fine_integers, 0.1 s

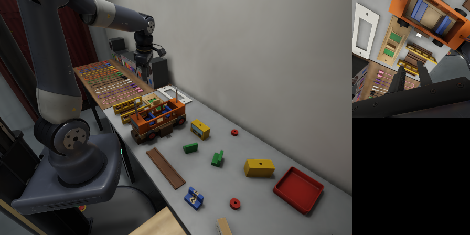R 312 345 253, -8 14 -99, -30 -95 -11, 28. Base. Camera 337 -426 594, 12 78 -62, 99 -16 -2
31184,34518,25267,-29744,4565,1461,2843,0,0,0

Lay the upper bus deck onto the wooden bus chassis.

32333,38146,22522,-30168,2210,1047,2843,1,0,0
